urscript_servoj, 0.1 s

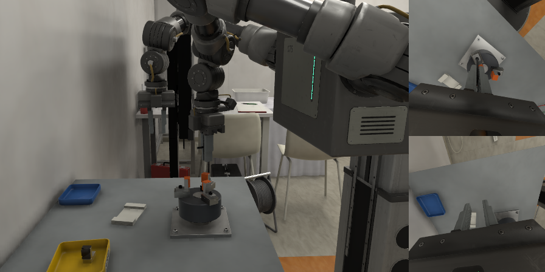R joints 118 43 -121 120 -71 12 -105, 460 -310 202, 0 0 -100, -100 3 0, 26. L joints 116 -20 -109 108 -56 16 56, 333 -100 173, -1 0 -100, -31 95 0, 4. Torso joints 724. Base. Camera 460 784 457, -13 -96 -25, -99 13 0
servoj([2.0646, 0.7544, -2.1135, 2.0884, -1.2369, 0.2167, -1.8350]) # right
rq_move(194) # right
servoj([2.0289, -0.3443, -1.9056, 1.8771, -0.9702, 0.2750, 0.9764]) # left
rq_move(245) # left
set_torso([0.724])
set_base([0.000, 0.000, 0.0000])

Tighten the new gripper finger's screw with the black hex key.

servoj([2.0812, -0.3711, -1.9590, 1.8739, -0.8826, 0.2997, 0.4083]) # left
rq_move(255) # left
set_base([0.000, 0.000, 0.0003])
